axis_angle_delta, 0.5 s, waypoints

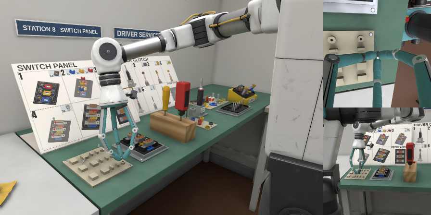R 427 -64 54, -26 9 -96, -78 57 27, 4, tips 0 -8 199, 7 5 200, -8 5 199. Camera 32 340 377, 52 -80 -30, -83 -55 4

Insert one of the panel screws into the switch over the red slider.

position: 3.7 -1.7 0.3; rotation: 0.48 0.22 0.85 39.2; gripper: 0.1; thumb: 0.0 0.1 0.0; index: -0.2 0.0 0.0; middle: 0.2 -0.1 -0.1
